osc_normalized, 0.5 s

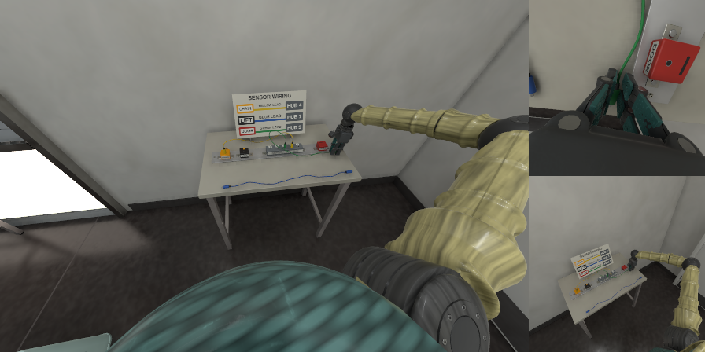R 649 -725 34, 6 3 -100, 91 -41 4, 12. Base. Camera 122 -37 670, 61 -29 -74, -43 -90 0

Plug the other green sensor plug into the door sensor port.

[0.089, -0.028, 0.217, 0.095, -0.275, -0.489, 1.00, 0.000, 0.000, 0.000]
